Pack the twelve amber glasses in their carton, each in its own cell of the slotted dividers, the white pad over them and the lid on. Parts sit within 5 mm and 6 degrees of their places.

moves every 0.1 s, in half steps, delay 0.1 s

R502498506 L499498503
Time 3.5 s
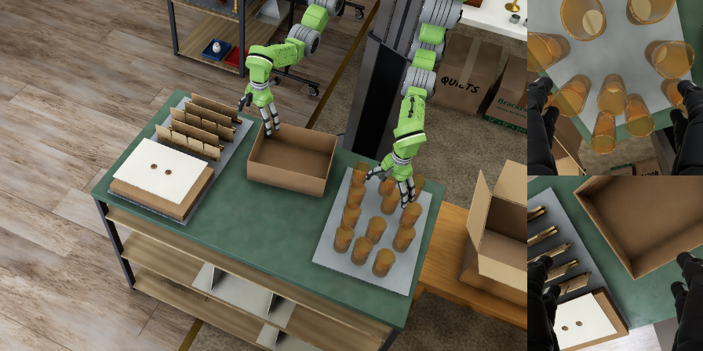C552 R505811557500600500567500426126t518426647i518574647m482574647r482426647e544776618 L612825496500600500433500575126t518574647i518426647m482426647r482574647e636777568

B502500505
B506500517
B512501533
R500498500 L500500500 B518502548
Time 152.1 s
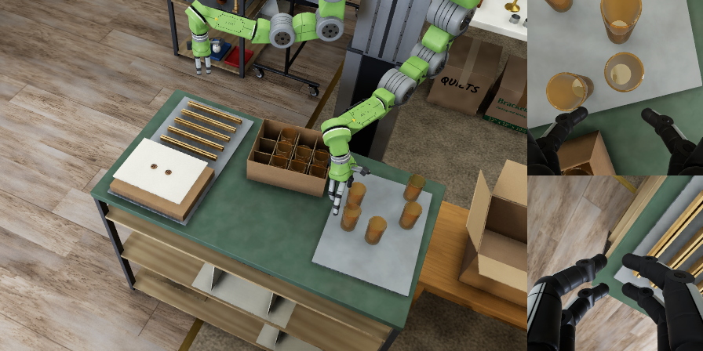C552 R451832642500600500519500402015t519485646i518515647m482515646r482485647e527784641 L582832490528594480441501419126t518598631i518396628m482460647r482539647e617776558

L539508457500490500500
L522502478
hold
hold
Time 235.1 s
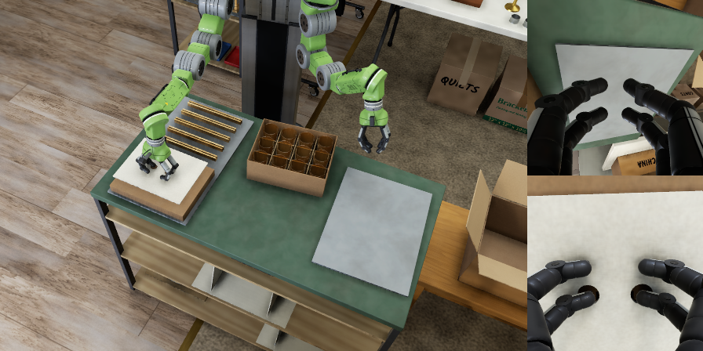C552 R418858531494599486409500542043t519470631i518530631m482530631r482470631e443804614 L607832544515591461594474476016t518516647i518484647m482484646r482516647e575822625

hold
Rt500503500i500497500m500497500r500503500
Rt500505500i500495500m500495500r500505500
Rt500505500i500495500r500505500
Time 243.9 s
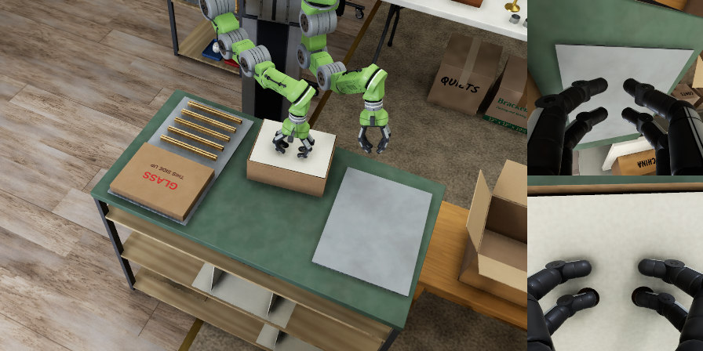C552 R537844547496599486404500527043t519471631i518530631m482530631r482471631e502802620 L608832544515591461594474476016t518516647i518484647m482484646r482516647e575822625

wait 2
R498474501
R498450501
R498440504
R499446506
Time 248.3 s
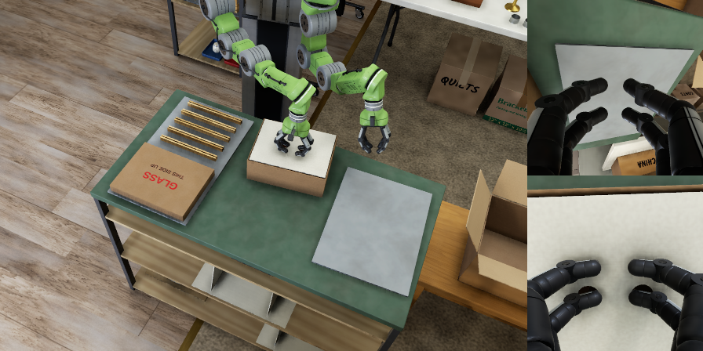C552 R537842547496599485404500528025t519480631i518520631m482522632r482478632e502801621 L608832544515591461594474476016t518516647i518484647m482484646r482516647e575822625

Rm500496498r500505498
Rm500495498
R498498501r500505497
Rm500495497
Rr500506497
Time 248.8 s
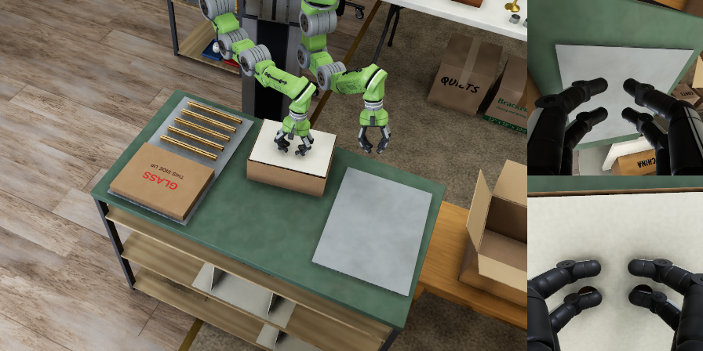C552 R537841546495599484404500528025t519480631i518520631m482522632r482478632e502802621 L608832544515591461594474476016t518516647i518484647m482484646r482516647e575822625

Rm500494497
Rm500494497
R498496504r500507497
hold
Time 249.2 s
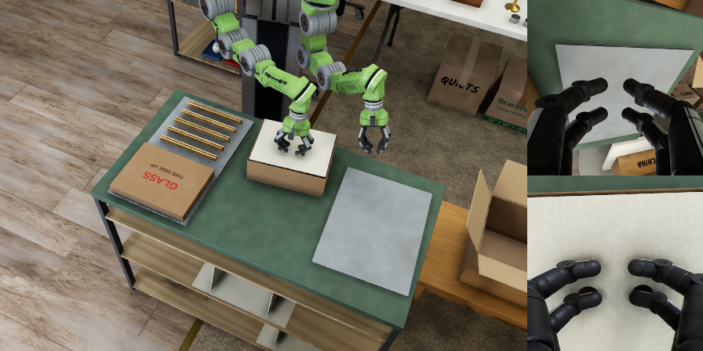C552 R537841547495599483404500528025t519480631i518520631m482522631r482478631e502801621 L608832544515591461594474476016t518516647i518484647m482484646r482516647e575822625

Rm500493496
hold
Rr500508496
hold
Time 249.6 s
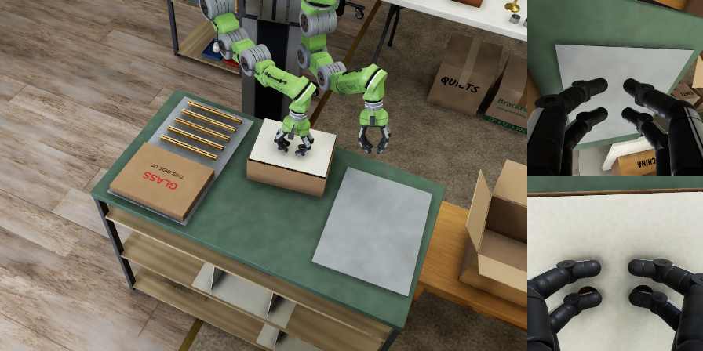C552 R537841547495599484404500528025t519480631i518520631m482522631r482478631e502801621 L608832544515591461594474476016t518516647i518484647m482484646r482516647e575822625

R498498504500502500500m500492496
R498500504r500509496
R499504503
R499506503m500491496
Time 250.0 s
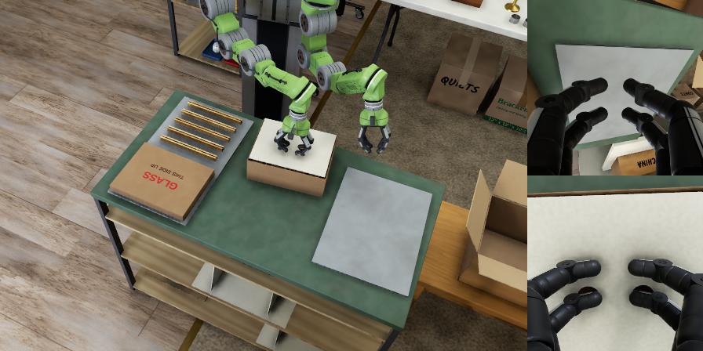C552 R537841547495599484404500529025t519480631i518520631m482522631r482478631e502801621 L608832544515591461594474476016t518516647i518484647m482484646r482516647e575822625

R497508502
R497508502r500510496
R498506504m500490496r500510495
hold
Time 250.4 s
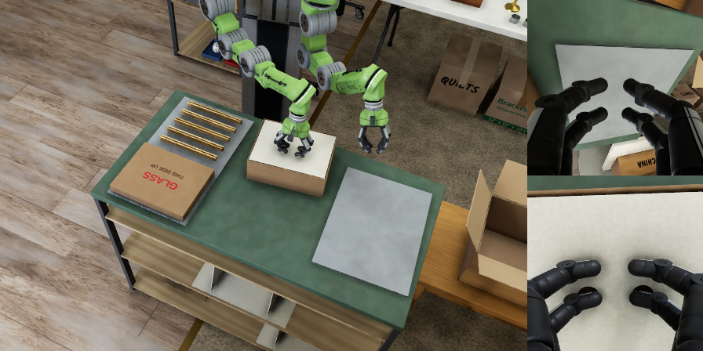C552 R536843547495599484404500529025t519480631i518520631m482522631r482478631e502803621 L608832544515591461594474476016t518516647i518484647m482484646r482516647e575822625

hold
Rm500489495r500511495
hold
Rt500494500i500506500m500495496r500505496
Rt500490500i500510500m500500496r500500496
Rm500501496r500499496
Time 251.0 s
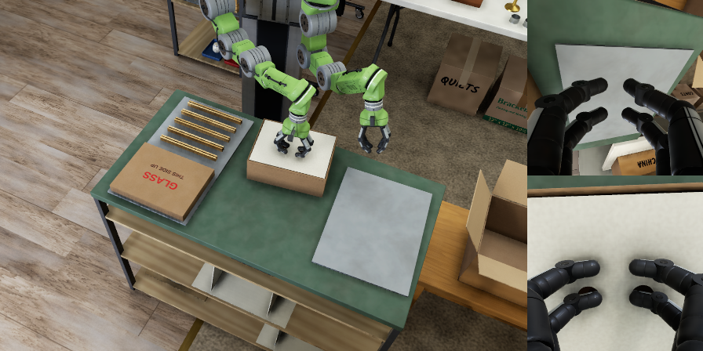C552 R537843547495599484404500529034t519475631i518525631m482522630r482478630e502803621 L608832544515591461594474476016t518516647i518484647m482484646r482516647e575822625

Rt500496500m500502498r500498498
Ri500502500m500503500r500497499
Rm500505502r500494502
Rm500505503r500494503
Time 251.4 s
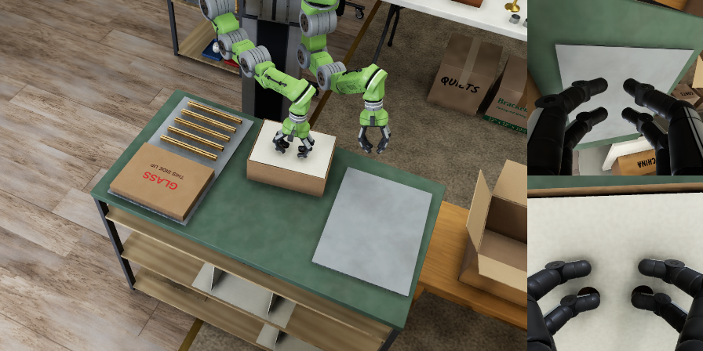C552 R537843547495599484404500529044t519470631i518530631m482525628r482476627e502803621 L608832544515591461594474476016t518516647i518484647m482484646r482516647e575822625

Rm500504503
hold
hold
R498474501m500501500
R498450501
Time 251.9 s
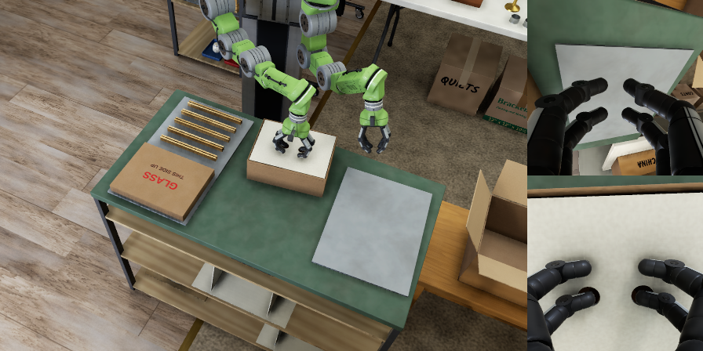C552 R537843547495599484404500529043t519470631i518530631m482529631r482470630e502802621 L608832544515591461594474476016t518516647i518484647m482484646r482516647e575822625

R498440504
R499446506
R498466504
R497486502
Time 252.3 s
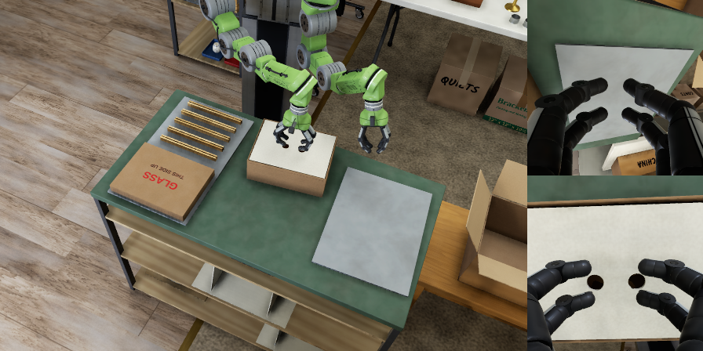C552 R537831547495599483404500529043t519470631i518530631m482530631r482470630e502794620 L608832544515591461594474476016t518516647i518484647m482484646r482516647e575822625

hold
hold
hold
Rt500495505i500505505m500505505r500495505
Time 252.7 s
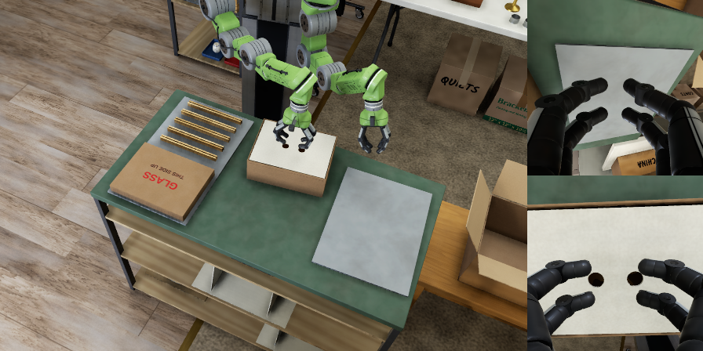C552 R536831546495599484404500529043t519470631i518530631m482530631r482470630e502794620 L608832544515591461594474476016t518516647i518484647m482484646r482516647e575822625

Rt500484513i500519514m500519514r500481514
Rt500468516i500534516m500534516r500466516
Rt500466511i500537510m500537510r500463510
Rt500474503r500475503
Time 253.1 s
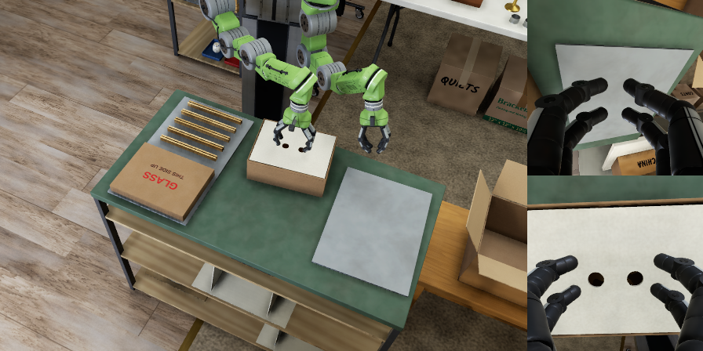C552 R536831547495599484404500529093t519447646i518556646m482556646r482444646e502794620 L608832544515591461594474476016t518516647i518484647m482484646r482516647e575822625

Rt500486499i500512499m500512499r500488499
hold
Ri500501500r500499500
R495498503500502500500t500505500i500497500m500497500r500504500 L494498502
R473498503502508499500t500511500i500491500m500491500r500510500 L476496497502508499500
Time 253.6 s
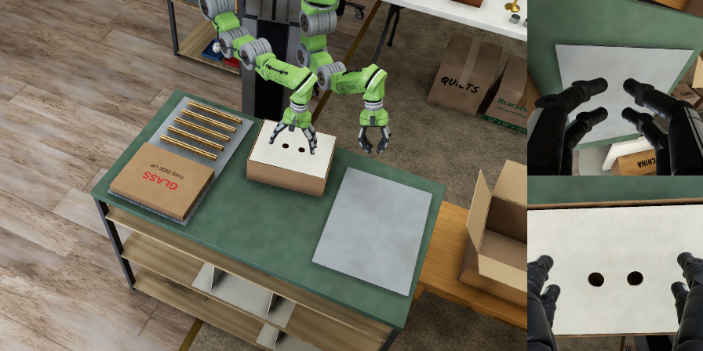C552 R536831547495599484404500529126t519427647i518574646m482574647r482426646e502794620 L607832544515591461594474476016t518516647i518484647m482484646r482516647e575822625

R447496504501514497500t500512500i500488500m500488500r500513500 L453494491503516498500
R420496503500522493500t500510500i500489500m500489500r500512500 L427494484502522496500
R400496505499530491500t500506500i500489500m500489500r500512500e469510501 L410492481504528495500e473506482
R391494503500532493500t500505500i500489500m500489500r500512500 L402492479504530495500
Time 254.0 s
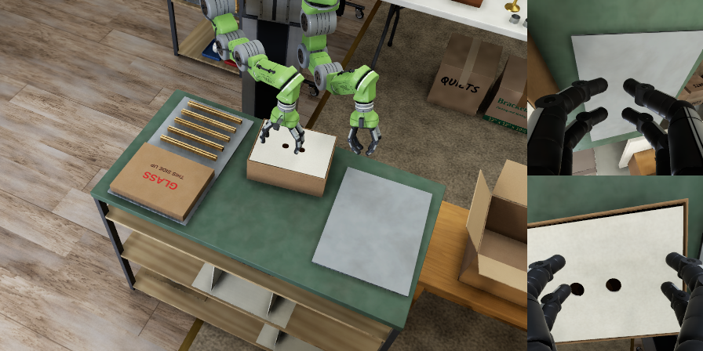C552 R524830547497599484409504542104t519441647i518561647m482561647r482441647e496797621 L595831541512591461589473464016t518516647i518484647m482484646r482516647e572821624

R391494503500532493500t500504500i500489500m500489500r500512500 L403494478504530495500
R392494505499532491500t500505500i500489500m500489500r500512500 L403492478504532495500
R392494505499532491500t500507500i500488500m500489500r500512500 L403492478502532496500
R391494503498532494500t500508500i500488500m500489500r500512500 L403492478501532494500
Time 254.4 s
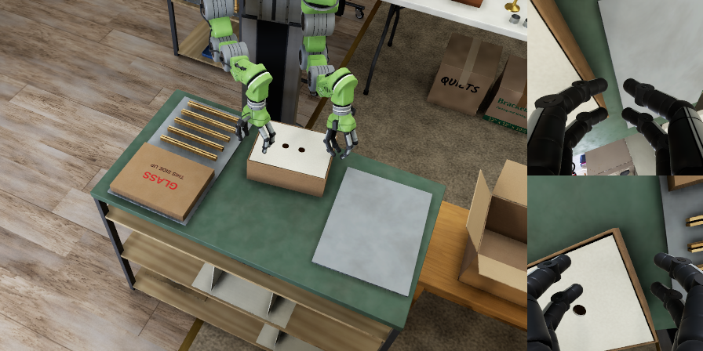C552 R497829547500599483424511564082t519448647i518546647m482546647r482457647e480802625 L571830535507592462575470441016t518516647i518484647m482484646r482516647e563820619

R391496503498532494500t500509500i500488500m500488500r500512500 L402494479501532494500
R391498503498532494500t500509500i500488500m500488500r500512500 L402496479501532494500
R392496505497532492500t500509500i500488500m500488500r500512500e449500510 L401496478501532494500
R392496505496532493500t500509500i500488500m500488500r500512500e450496512 L403496478501532494500
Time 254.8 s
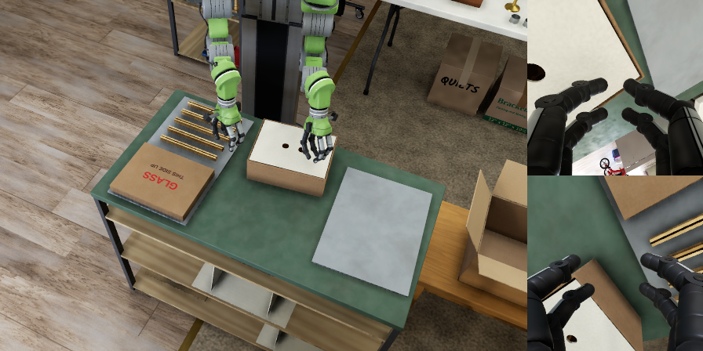C552 R474829547501598481443516580057t519459647i518532647m482532647r482471647e468803627 L550829529502593463557468424016t518516647i518484647m482484646r482516647e555817614

R394498504495532496500t500512500i500487500m500487500r500512500 L403496478499532496500
R394500504495532496500t500512500i500488500m500487500r500505500 L403498478498530494500
R394498504494532494500t500513500i500494500m500494500r500505500 L403498478498530494500
R395502505494530494500t500513500i500495500m500495500r500504500 L403498478498532494500
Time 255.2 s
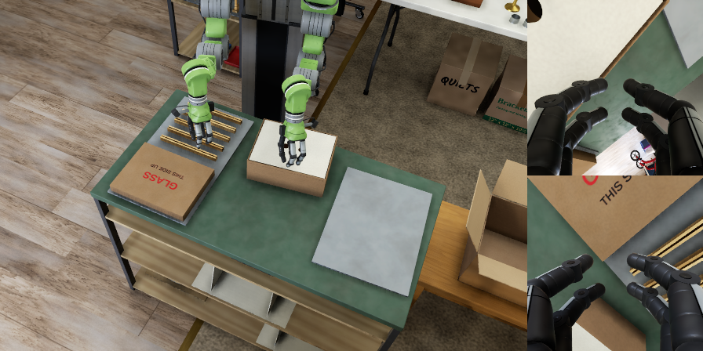C552 R450828547501597477465522591029t519473647i518518647m482518647r482480647e457806629 L528829524498593463536466413016t518516647i518484647m482484646r482516647e546815608

R395502505494530494500t500504499i500494498m500494498r500506499 L403498478498532494500
R394502504492532496500t500513495i500479491m500478491r500522491 L403500478497532495500
R396502503493532497500t500504500i500499500m500499500r500501500 L403502478497532495500
R397502504493532497500t500510497i500490496m500490496r500510496 L403502478495532496500
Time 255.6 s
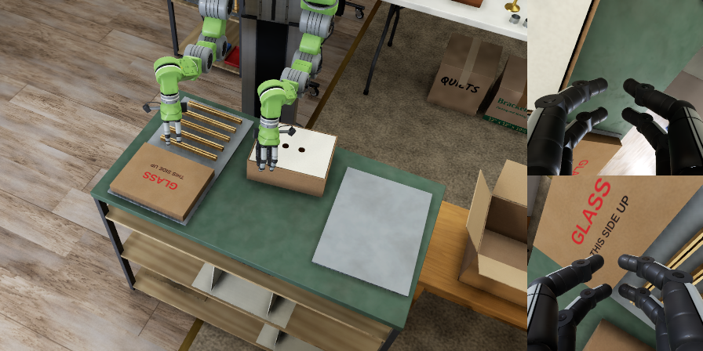C552 R429829547499596472485527595006t519484645i518507643m482507643r482493643e449808629 L509829519494593464515465407016t518516647i518484647m482484646r482516647e538812604

R397502504492532498500t500496502i500511504m500509503r500491503 L405502477495530496500
R397504504492532498500t500498501m500507502 L405502477494530494500
R397504504492532498500r500492503 L406502479494532494500
R397504504490532499500 L408506478495532496500
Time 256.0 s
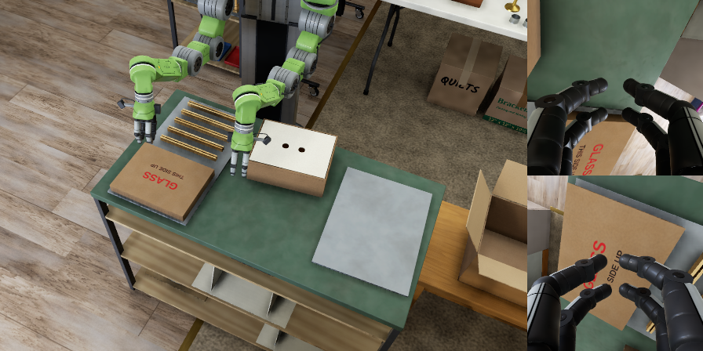C552 R403830548494594468512533594015t519484646i518515646m482514646r482486646e436810628 L485830513490593464488463408016t518516647i518484647m482484646r482516647e525805598

R400506505491532501500 L412512477493530497500
R408522504491530501500 L422526480493530497500
R425540502491528501500 L437542485493528497500
R453562502492522503500 L462560490494520499500
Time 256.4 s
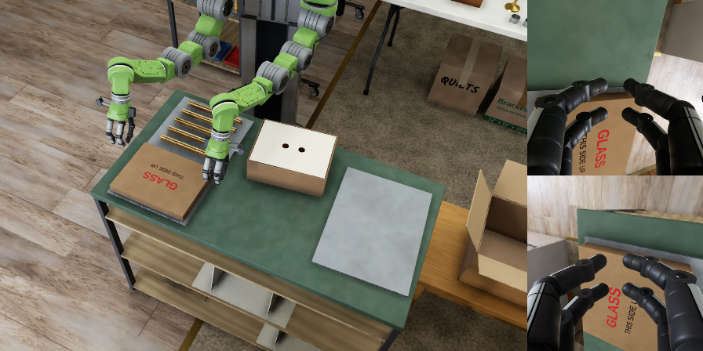C552 R382836548486593465533538586016t519484646i518516646m482515646r482485646e427814628 L466836509485592464466461414016t518516647i518484647m482484646r482516647e516798595

R482576502494514502500 L485570496496512501500
R499570503 L500568500497506502500
R504554502498502501500 L506554501
R504530502 L506528501
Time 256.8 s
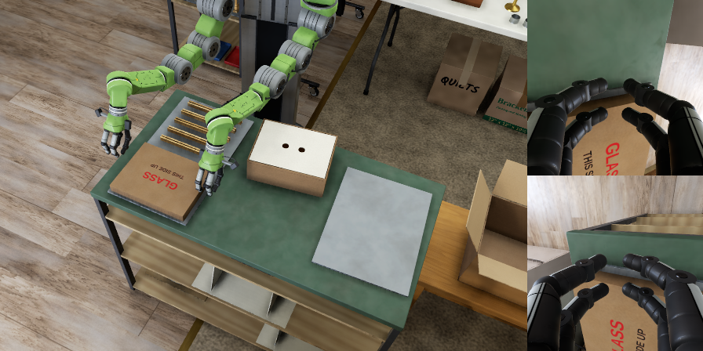C552 R379849548484592463539540583016t519484646i518516646m482515646r482485646e428822630 L464849508483592464461460417016t518516647i518484647m482484646r482516647e516804595

hold
hold
hold
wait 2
R506498501 L507498503
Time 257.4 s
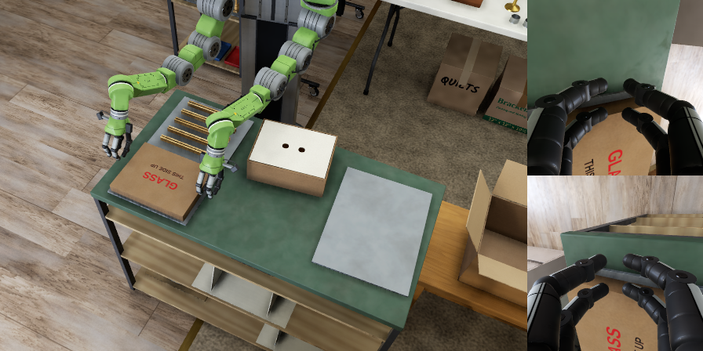C552 R379852548483591463539541583016t519484646i518516646m482515646r482485646e429825631 L464852508483591463461459417016t518516647i518484647m482484646r482516647e517806595

R507498500
hold
hold
R502500503 L503502505
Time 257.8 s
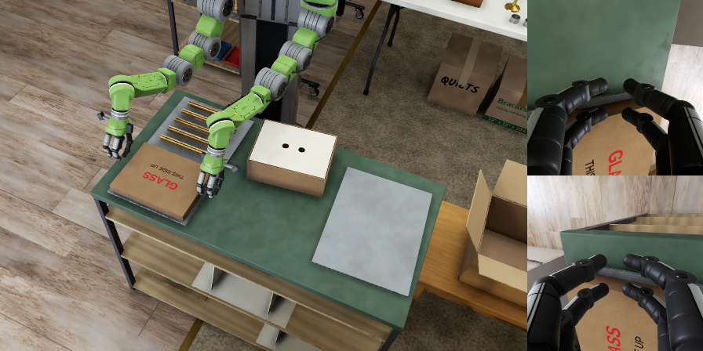C552 R380852548483591463539540583016t519484646i518516646m482515646r482485646e429825631 L464852508483591463461459417016t518516647i518484647m482484646r482516647e517807596

R504506502501502502500 L503510505
R504518502 L503520505
R506528501 L502530503
R506532501 L501532504
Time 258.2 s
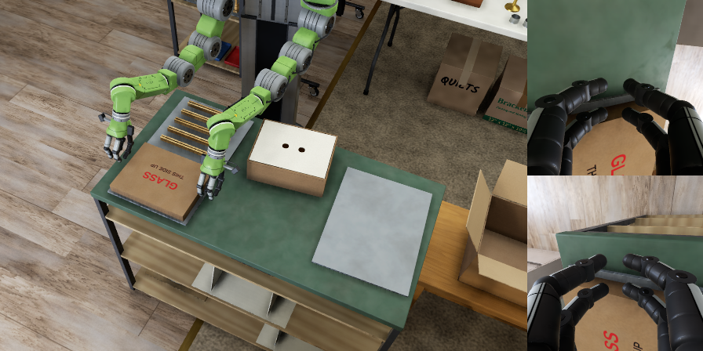C552 R380856548482592464539540583016t519484646i518516646m482515646r482485646e430827631 L464856508483591463461459417016t518516647i518484647m482484646r482516647e517809596

R507528500 L499528506
R509518499 L497518507
R512506497 L493508507
R513500498 L493502507
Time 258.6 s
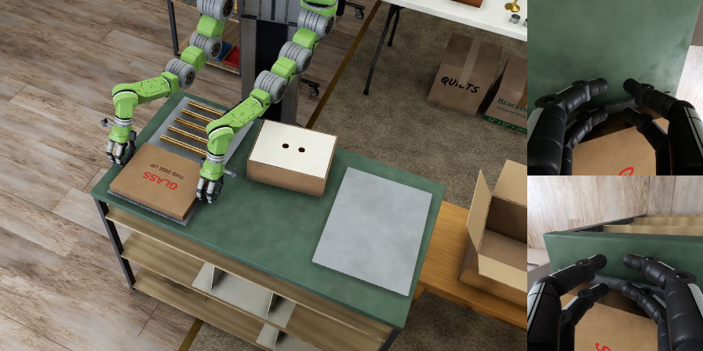C552 R382861547482592464539540583016t519484646i518516646m482515646r482485646e431830632 L463861509483591463461459417016t518516647i518484647m482484646r482516647e516811597

R513498498 L493498507
R512498497 L493496507
R512498497 L494498509
R511498498 Lm500500501
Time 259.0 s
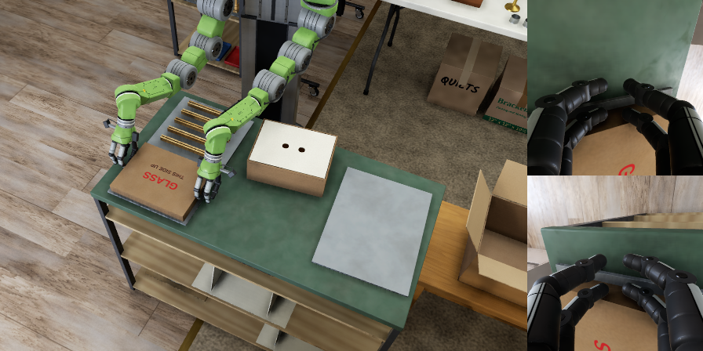C552 R383861546482591464539540583016t519484646i518516646m482516646r482485646e432830632 L461861510483591463461459417016t518516647i518484647m482484646r482516647e515810597

hold
hold
R507478500r500499500 L496478505
R507456500m500501501 L496456505
R506428498499500498500 L497428507
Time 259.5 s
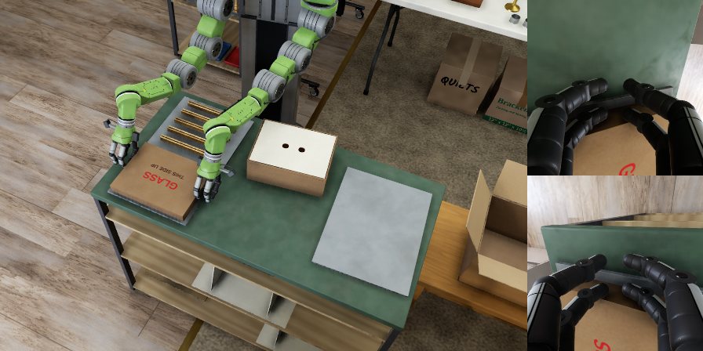C552 R384859546482592464539540583016t519484646i518516646m482516646r482484646e432829631 L461860510483591463461460417016t518516647i518484647m482484647r482516647e515810597

R508408497 L499408510r500499500
R511394498500498500500 L505394511500498500500
R519396499 L513396513500496500500e497458492
R547414505500498500500e498464487 L542416520501494502500r500499499e514490500
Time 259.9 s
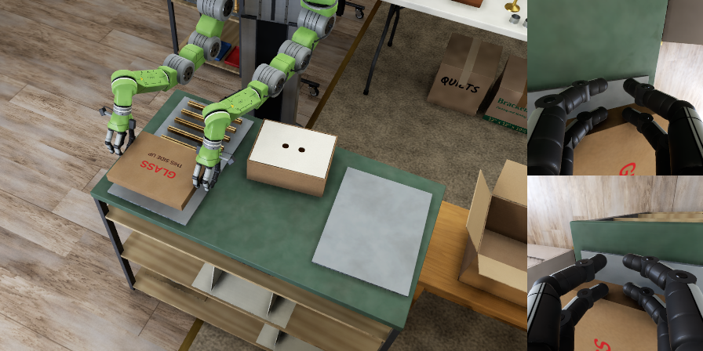C552 R384842546483591463538541583016t519484646i518516646m482516647r482484646e430819628 L462842510483591463461459417016t518516647i518484647m482484647r482516647e515802596

R577438511 L573440526e533518507
R598466514500498500500 L592468530501496502500m500499499
R607486515502496499500 L599486530500496500500
R609496516m500500499 L601496531502496499500
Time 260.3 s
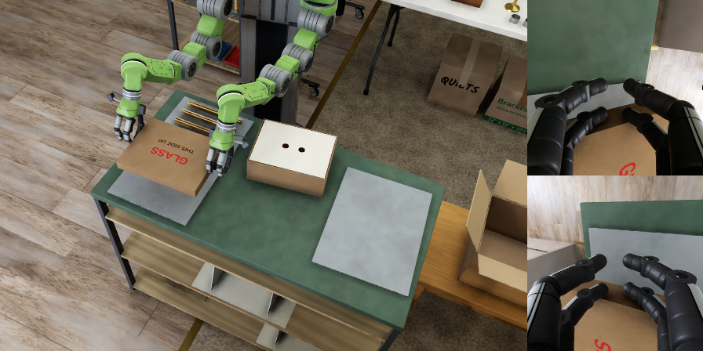C552 R400828548483591462535541584016t519484646i518516646m482516647r482484646e438817629 L479828515483591462464458417016t518516647i518484647m482484647r482516646e525809599

R608496517501498497500 L601496531502496499500
R608498517501498497500 L601496531502496499500
R608498517501498497500 L601498531503496501500
R608500517501496497500m500499500 L602498530503496501500
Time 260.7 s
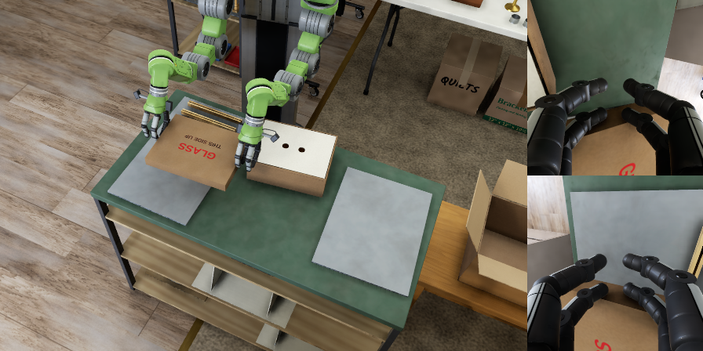C552 R419828551484591462533541585016t519484646i518516646m482517646r482484646e447820632 L498828520485591461466458416016t518516647i518484647m482483646r482515646e534815603

R608500517 L602498530502496499500m500500501
R608502517499498498500 L601500531502496499500
R606502518499498498500r500500501 L599502530500496500500m500501501r500501501
R607504520501498497500 L599500530499496498500
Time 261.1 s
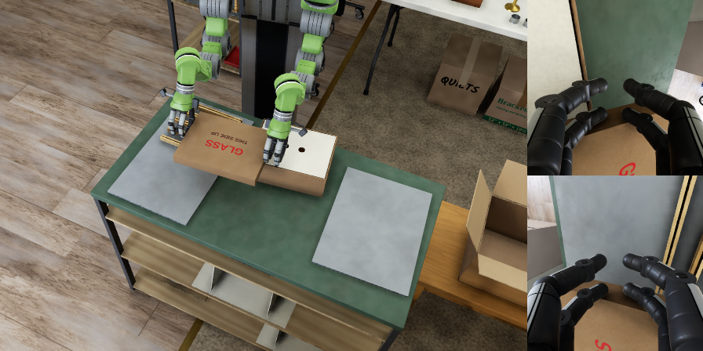C552 R441828555486591460531542585016t519484646i518516646m482517646r482484646e457823637 L522828526486591461468458415016t518516647i518484647m482483647r482515646e546820609

R607506520501498497500 L601502531499496498500
R606508518499498498500 L601504531500496500500
R606508518499498498500m500498500 L599504530500496500500
R606508518498498497500r500500499 L599502530499496498500
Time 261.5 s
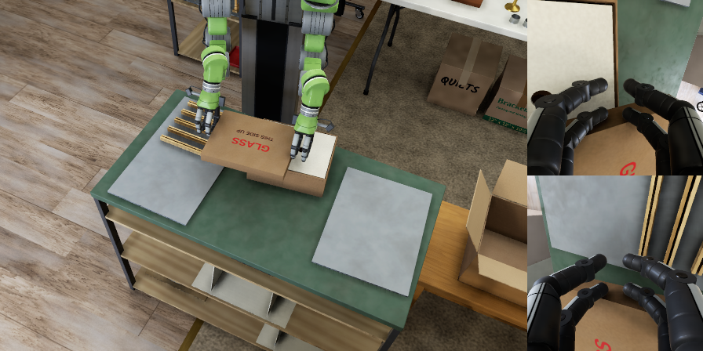C552 R466830559487590459529543586016t519484646i518516646m482517647r482484647e469825642 L547829533487590459470457415016t518516647i518484647m482485647r482517647e559824617

R606508518498498497500 L598502531499496498500m500499500
R602510519498498497500 L595504530499496498500m500499499r500499499
R596508517498498497500 L588504527499496498500
R578506515499498498500 L569502524499496498500
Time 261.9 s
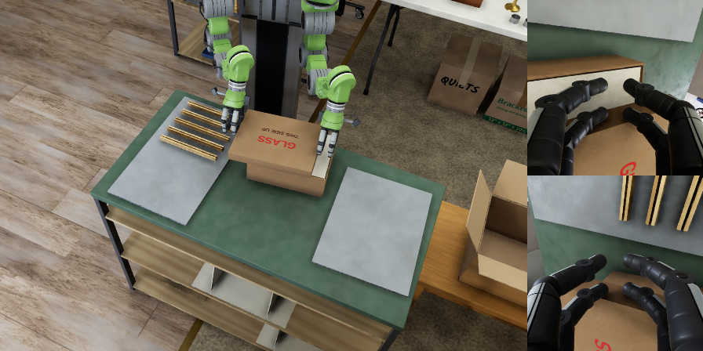C552 R485832562489590457527544586016t519484646i518516646m482516647r482484646e476827644 L567829538489590457472456415016t518516647i518484647m482484647r482516647e566825621

R557504513 L548500518
R532502508 L522498512
hold
hold
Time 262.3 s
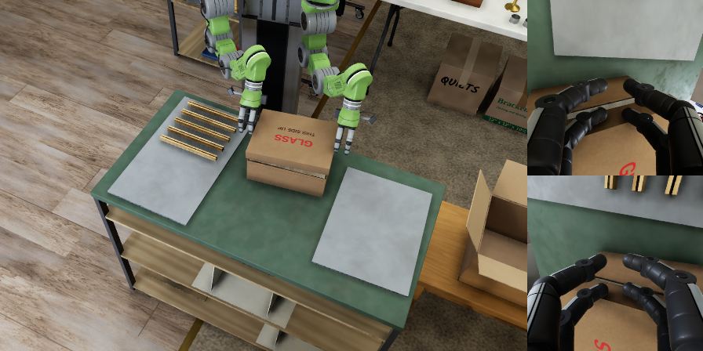C552 R497833564490590457526544586016t519484646i518516646m482516647r482484646e481828645 L579830541490590457473456415016t518516647i518484647m482484646r482516646e571826623

L492498503
R504498502499502498500
L494498502498500501500
R503502505e503502498 L491502501m500500501e497504507
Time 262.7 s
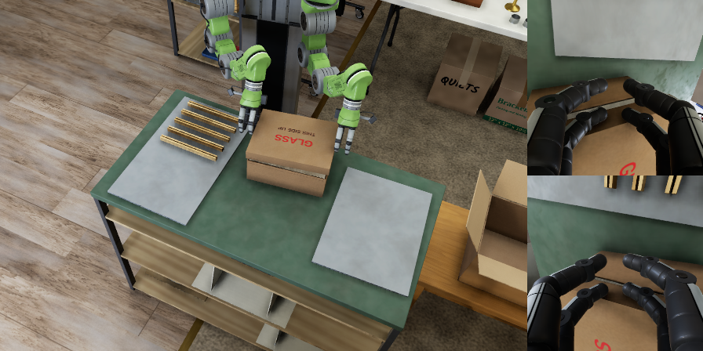C552 R497833564490589456526545586016t519484646i518516646m482516647r482484646e481828645 L579830541490590457473456414016t518516647i518484647m482484646r482516646e571826623

R502506506497504499500 L489506502497502502500e496506508
R502510506 L489510502
R502512503m500499499 L492512503r500500501
R503508501 L494508502
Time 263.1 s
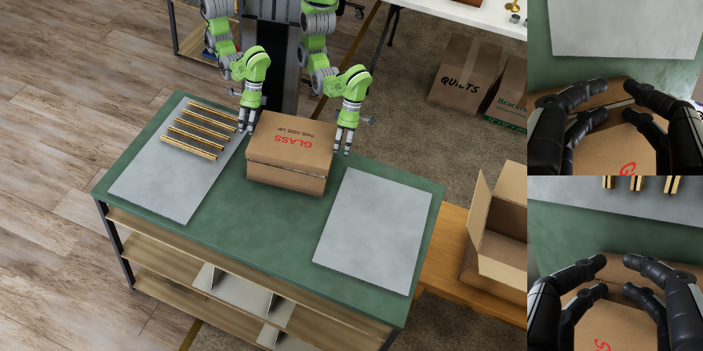C552 R497835565489589455527546585016t519484646i518516646m482516647r482484646e481831646 L578832541489589456472455415016t518516647i518484647m482484647r482516646e570828624

R504508499 L496506501
R508504497 L497504499
R509502496 L498502497
R508502497502502499500m500500501 L498504497
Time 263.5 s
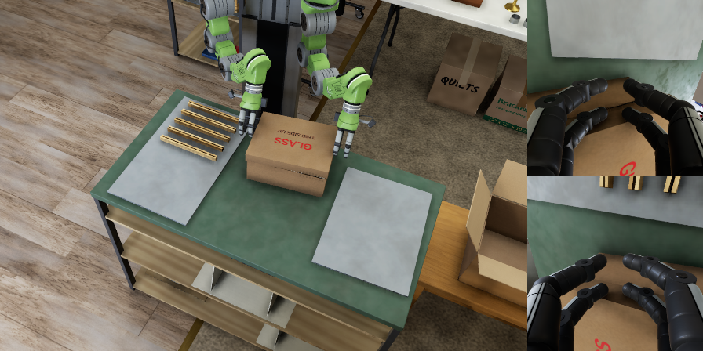C552 R497837564489589455527546585016t519484646i518516646m482516646r482484646e481832646 L579834540489589456472455415016t518516647i518484647m482484647r482516647e570829624

R506504498 L499506498m500500499r500500499
R506502498503502501500r500500501 L499510498504498502500
R506500498506502501500m500499500 L497510499507498503500m500501499
R507500500507502503500 L498510501507500503500
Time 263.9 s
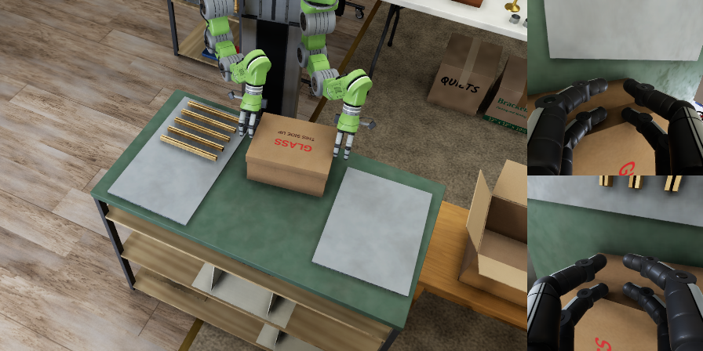C552 R497837564489590457527544586016t519484646i518516646m482516647r482484646e481832645 L579836539489589457473455415016t518516647i518484647m482483647r482515647e571829624

R506502501506502501500 L497510502504500502500
R504504502503502501500 L495508503503500501500
R504506502 L494506506m500501500
hold
